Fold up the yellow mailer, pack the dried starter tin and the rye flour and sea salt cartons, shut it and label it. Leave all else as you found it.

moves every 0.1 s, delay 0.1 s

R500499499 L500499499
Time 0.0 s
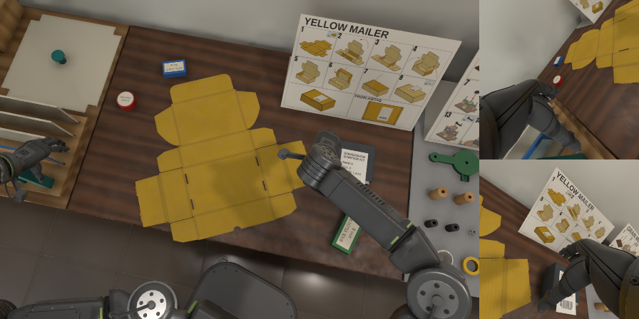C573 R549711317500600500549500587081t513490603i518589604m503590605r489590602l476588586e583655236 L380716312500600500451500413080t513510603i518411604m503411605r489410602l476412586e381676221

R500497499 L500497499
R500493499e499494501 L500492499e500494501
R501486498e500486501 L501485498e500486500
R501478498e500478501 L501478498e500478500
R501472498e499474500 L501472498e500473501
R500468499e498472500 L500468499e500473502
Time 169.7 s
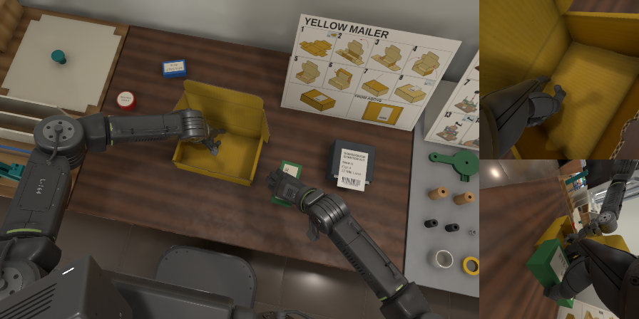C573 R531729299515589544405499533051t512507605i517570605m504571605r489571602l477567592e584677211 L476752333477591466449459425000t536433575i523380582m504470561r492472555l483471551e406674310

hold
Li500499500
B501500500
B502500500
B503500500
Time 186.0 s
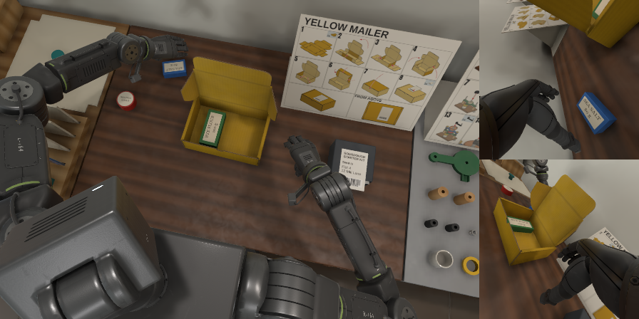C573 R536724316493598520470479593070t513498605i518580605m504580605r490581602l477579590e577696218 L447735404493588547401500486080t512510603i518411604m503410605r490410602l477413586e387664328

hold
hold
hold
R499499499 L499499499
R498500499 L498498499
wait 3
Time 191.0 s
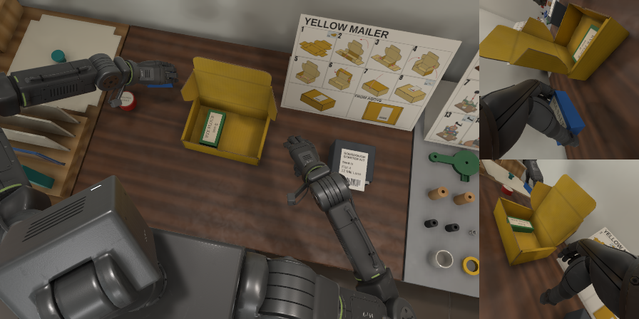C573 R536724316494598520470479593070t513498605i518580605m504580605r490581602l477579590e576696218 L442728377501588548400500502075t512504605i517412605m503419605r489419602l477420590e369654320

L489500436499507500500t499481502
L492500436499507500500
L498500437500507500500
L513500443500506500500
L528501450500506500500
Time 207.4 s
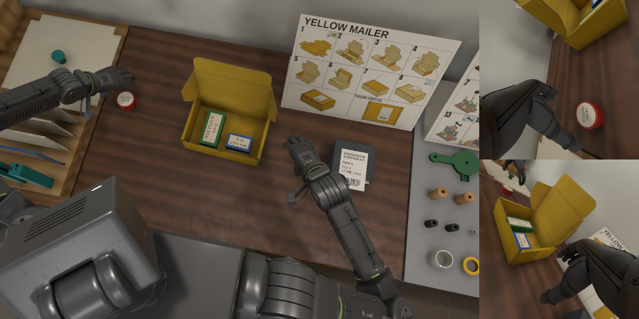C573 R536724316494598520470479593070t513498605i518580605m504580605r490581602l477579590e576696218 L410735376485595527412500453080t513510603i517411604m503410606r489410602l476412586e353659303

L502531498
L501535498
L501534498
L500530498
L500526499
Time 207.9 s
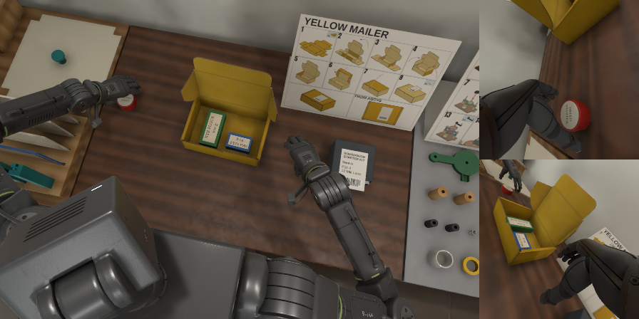C573 R536724316494598520470479593070t513498605i518580605m504580605r490581602l477579590e576696218 L411749375485595527412500453080t513510603i517411604m503410606r489410602l476412586e356664306

L500522499
L500514499
hold
L500501499
hold
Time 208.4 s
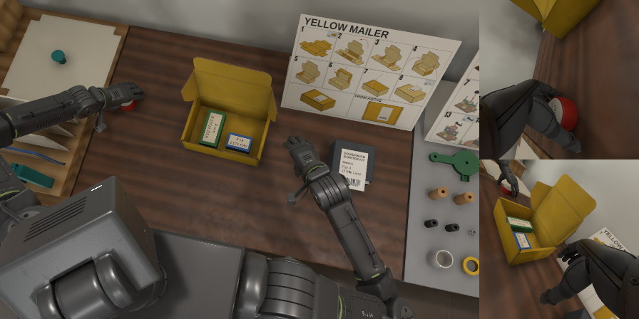C573 R536724316494598520470479593070t513498605i518580605m504580605r490581602l477579590e576696218 L411756375485595527412500453080t513510603i517411604m503410606r489410602l476412586e359669307

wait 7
Lt500492501i500507501m500504499r500504500l500503502
Lt500490501i500508501m500505499r500505500
Li500507501m500505500l500503502
Lt499494500i500506500m500506500r500504500l500504502
Lt499494500i500505500m500506500r500504500
Lt500493500i500505500m500505500r500504500l500503502
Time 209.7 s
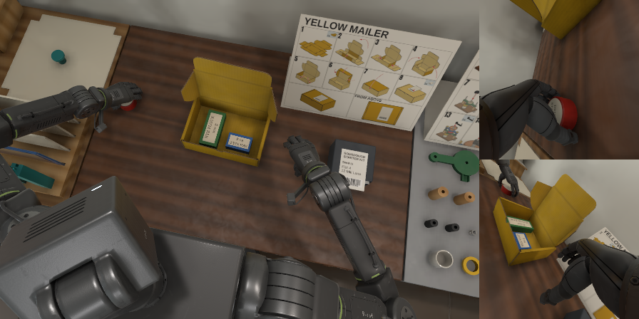C573 R536724316494598520470479593070t513498605i518580605m504580605r490581602l477579590e576696218 L411756375485595527412500453069t513500604i517419605m503416605r489415602l476416588e359669307

Lt500493500i500505500m500506500r500504500
Lt500493500i500505500m500505500r500504500l501503501
Lt500494500i500505500m500505500r500504500l501505502
Lt500495500i500505500m500505500r500504500l500505502
Lt500501500i501500500m500505500r500504500l500505501
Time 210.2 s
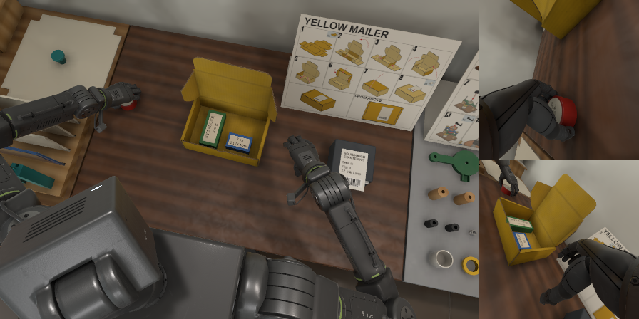C573 R536724316494598520470479593070t513498605i518580605m504580605r490581602l477579590e576696218 L411756375485595527412500453053t512491604i517427605m503425605r489422602l477423591e359669307

Lt500501500m500502500r500504500l500505500
Lt500493500i500503500r500508500l500505500
Lt501483499i500508500m500502500
Lt501477497i499511500m500504500
Lt501480497
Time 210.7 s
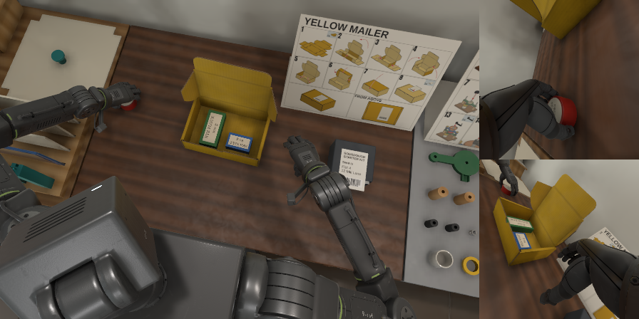C573 R536724316494598520470479593070t513498605i518580605m504580605r490581602l477579590e576696218 L411756375485595527412500453050t513490605i518427605m503426605r489430602l477430592e359669307

Lt501480496i499512499m500507499r500503499
Lt501481497i500513499
hold
hold
hold
L500488499
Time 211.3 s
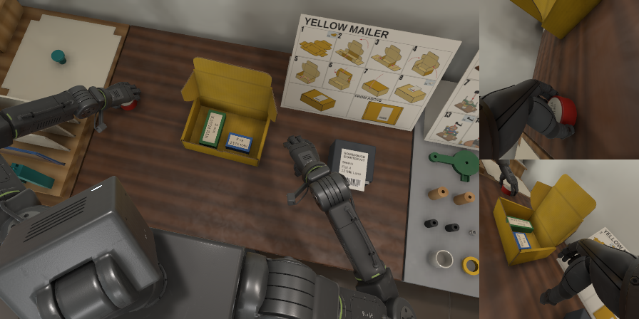C573 R536724316494598520470479593070t513498605i518580605m504580605r490581602l477579590e576696218 L411756375485595527412500453049t513489605i518428605m503427605r489431602l477430592e359669307

L500476499e494486498
L501461499
L502453497
L508449492500503500500
L516451484500506500500
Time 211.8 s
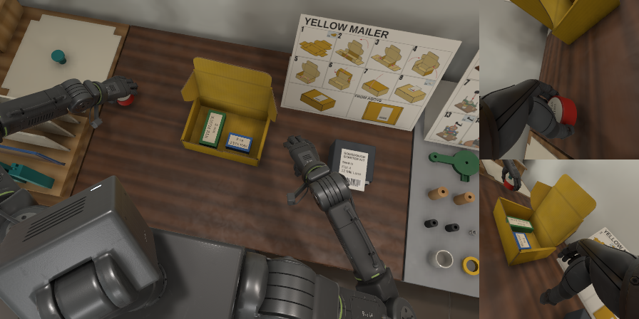C573 R536724316494598520470479593070t513498605i518580605m504580605r490581602l477579590e576696218 L411745375485595527412500453049t513489605i518428605m503427605r489431602l477430592e356663305

L527462473500510500500t500480496i499512499
L537475464500514499500
L544486458500516499500
L547492455499517500500
L548494454499518500500
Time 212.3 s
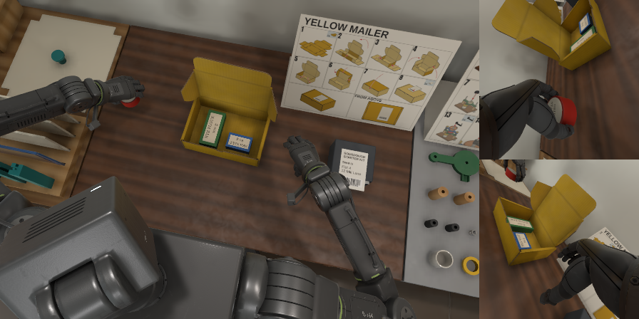C573 R536724316494598520470479593070t513498605i518580605m504580605r490581602l477579590e576696218 L423730364490595530406500467049t513489604i518428605m503427605r489431602l477430592e352658301

L548495455500518500500e510503513
L549495457500518499500e515503518
L551496460500517499500
L553497466499516500500
L556499471499515500500
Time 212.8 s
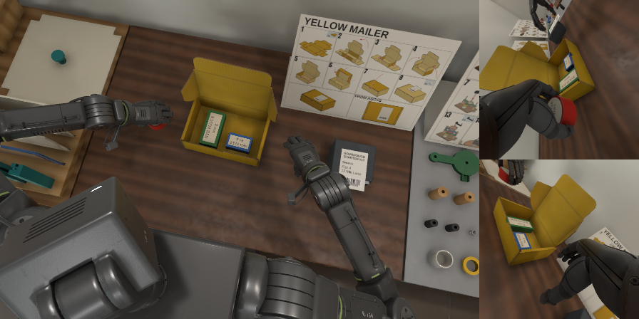C573 R536724316494598520470479593070t513498605i518580605m504580605r490581602l477579590e576696218 L444728345498595532400500492049t513489604i518428605m503427605r489431602l477430592e357660307

L557500478499514500500
L557500482500513499500t499480497r501502500
L557500485500512499500
L557500486500512499500e550509529
L557501487500512500500e553506527
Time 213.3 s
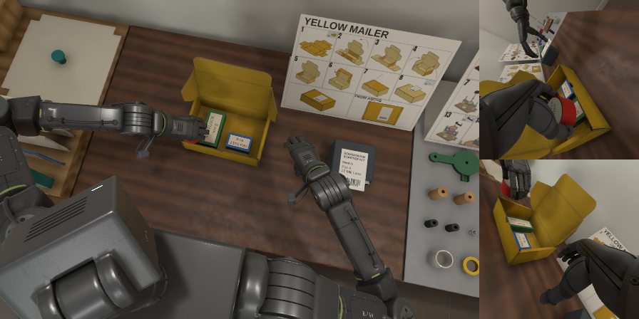C573 R536724316494598520470479593070t513498605i518580605m504580605r490581602l477579590e576696218 L469728335504595531401500514049t512490604i518428605m503427605r490431602l477430592e373666321

L556502491500511500500e555503524
L551503502500509499500
L543506515501506499500
L532508526501504499500
L524509533
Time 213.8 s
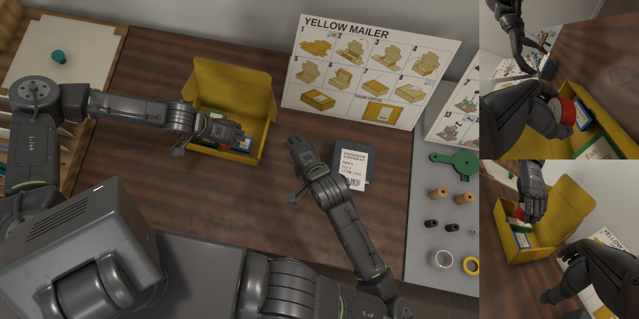C573 R536724316494598520470479593070t513498605i518580605m504580605r490581602l477579590e576696218 L493729334508595529404499529049t511490604i518428605m503427605r490431602l477430592e396667331

L517508533t502480497i500511500m501506500r500502500
L513507530
L507504520
hold
hold
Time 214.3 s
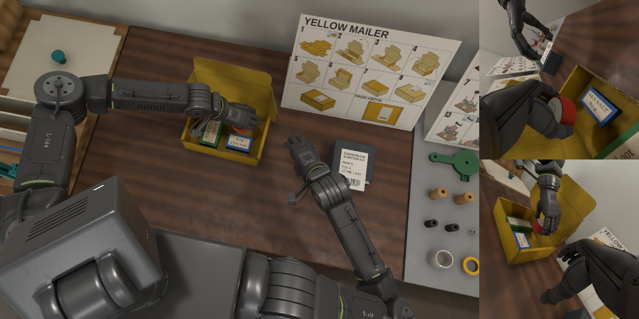C573 R536724316494598520470479593070t513498605i518580605m504580605r490581602l477579590e576696218 L502733347509595529405500531049t512490605i518428606m504427605r490430602l477430592e407667333

hold
hold
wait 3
L498500499
hold
hold
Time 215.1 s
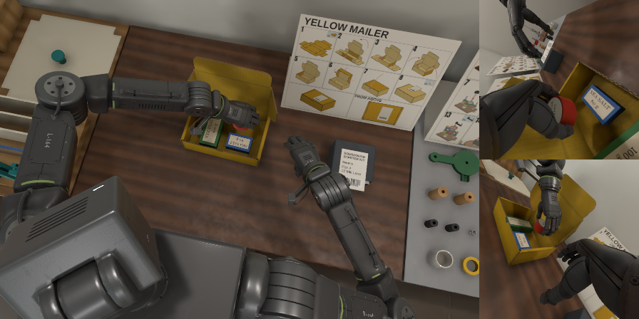C573 R536724316494598520470479593070t513498605i518580605m504580605r490581602l477579590e576696218 L502733348509595530405500530049t512489605i518428606m504427605r490430602l477430592e407667333

Lt503480496i499511499m500506499
hold
hold
L500507503
L501515507
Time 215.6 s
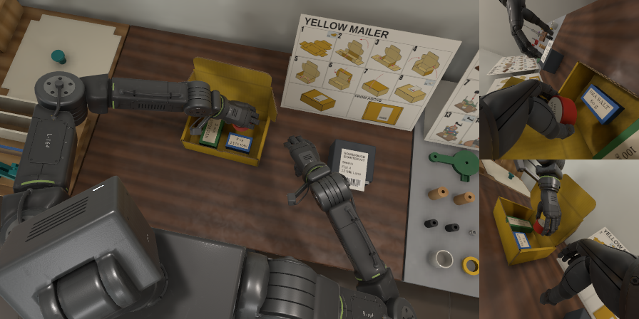C573 R536724316494598520470479593070t513498605i518580605m504580605r490581602l477579590e576696218 L502734347509595530405500530049t514489604i518428605m504427605r490431602l477430592e407667333

L502524510t500481497i500512499m500506499
L503528511
L503530510
L501530507e513516496
L500528504
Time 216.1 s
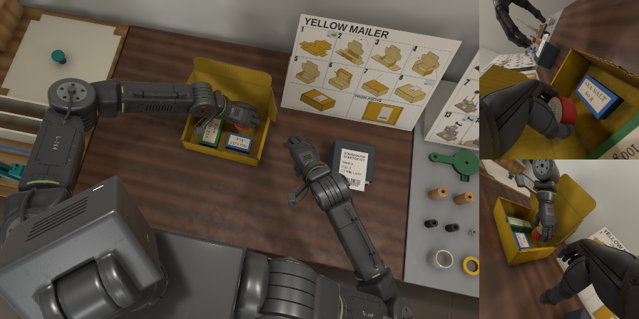C573 R536724316494598520470479593070t513498605i518580605m504580605r490581602l477579590e576696218 L503744352509595529405500530049t514489604i518428605m503427605r490431602l477430592e411673331

L499525501
L499520500t499480496
L499515499
L499508499
hold
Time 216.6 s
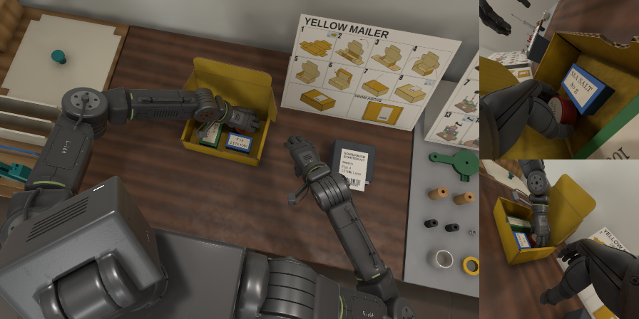C573 R536724316494598520470479593070t513498605i518580605m504580605r490581602l477579590e576697218 L503754353509595530405500530049t513489604i518428605m503427605r490431602l477430592e414679329

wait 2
Lt500490499i500506500m500503500r500501500
Lt501500500i500500501m500501500r500501500
Lt500501500i500499500m500499500r500499500l500499500
Lt500501500i500498500m500498500r500498500l500498500
Lt500501500i500498500m500497500r500497500
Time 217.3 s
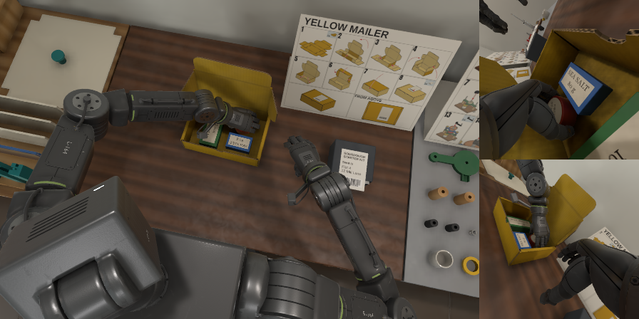C573 R536724316494598520470479593070t513498605i518580605m504580605r490581602l477579590e576697218 L503755353509595530405500530052t513492604i518427606m503426605r489430602l477430592e415680329

Lt500502500i500497500m500497500r500496500l500497500
Lt500510500i500492500m500492500r500491500l500492498
Lt500511500i499493500r500491500l500491497
Li499496500m500495500r500493500
Lt500504500m500501500l500496499
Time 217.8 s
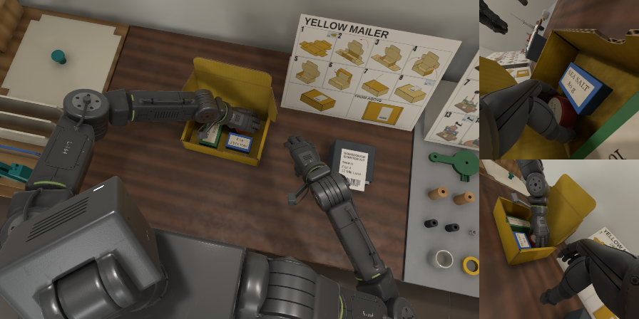C573 R536724316494598520470479593070t513498605i518580605m504580605r490581602l477579590e576697218 L503755353509595530405500530067t512499604i518419606m503419605r489422602l477422590e415680329

Lt500501500m500501500
Ll500499500
hold
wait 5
L499495499
L499487499
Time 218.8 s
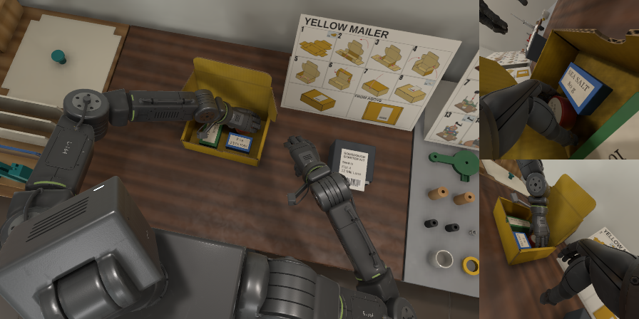C573 R536724316494598520470479593070t513498605i518580605m504580605r490581602l477579590e576697218 L503755353509595530405500530072t512503604i518419606m503419605r489419602l477418589e415680329

L499478498
L498471497
L497465493
L496460488e487475507
L495461485e486475506
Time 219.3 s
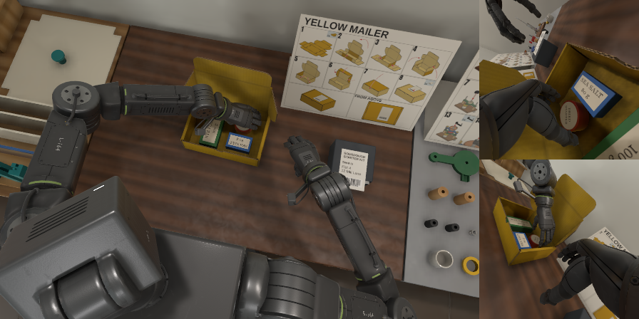C573 R536724316494598520470479593070t513498605i518580605m504580605r490581602l477579590e576697218 L503744352509595530405500530072t512503604i518419606m503419605r489419602l477418589e411675331

L495467485e490479505
L496477489
hold
L499495497
hold
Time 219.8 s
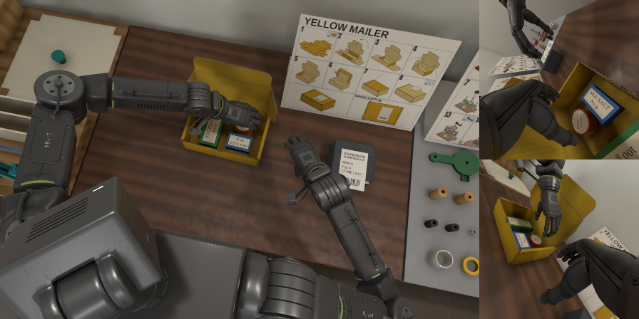C573 R536724316494598520470479593070t513498605i518580605m504580605r490581602l477579590e576696218 L502733347509595530405500530072t512503604i518419606m503419605r489419602l477418589e407666333

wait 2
Rt500505500i500495500m500495500r500496500l500498501 L492496495499496499500t500494500i500504500m500506500r500505500l500505502
L485491490498493498500t500488500i500510500m500511500r500511500l500510503
Rt500501500i500498500m499500500r500496500 L476486484496488497500t500488500i500510500m500512500r500512500l500510502
Rt500511500i500493500m500497499 L470483479495485496500t500495500i500510500m500505500r500505500l500508501
Rt500501500i500499500m500499500 L466481477495483496500t500496500i500503500m500505500r500504500
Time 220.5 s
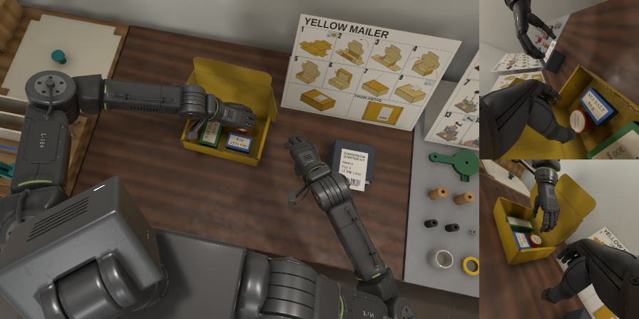C573 R536724316494598520470479593061t513502605i518576605m504576606r490577602l477578591e576696218 L498731344509595528403502523053t512494604i517427606m503428605r489428602l477427592e401666332

L466481477495483496500t500499500i500499500m500501500
Ri500503500 L471483480495485496500t501487499i500504499m500504499
L477485484496488496500t500499500i500502500m500501500
L486484491497488495500t501490499i500506500m500504500
R499500499500501500500 L493481497498486494500t500504500i500499500m500500501
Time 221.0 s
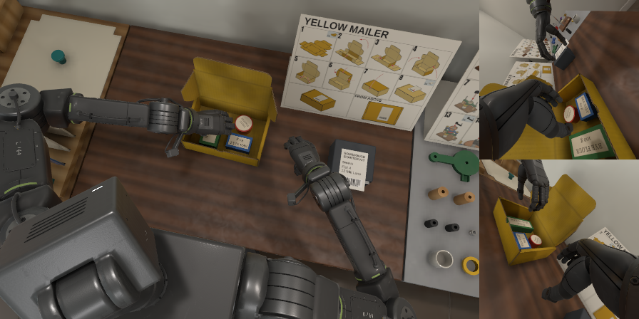C573 R536724316494598520470479593059t513504605i518575605m504576605r490576602l477577591e576696218 L484723335509597523400509499039t513485604i517433605m503433605r489432602l477430592e384669326

R495500500503504501500 L497477500499483493500i500499500
R491501501507508502500 L498473501499481491500
R488502505511512503500 L498470501499480490500m500499500
R486503510513516503500 L497469502499479490500
R483503512515517504500 L497470502499479490500
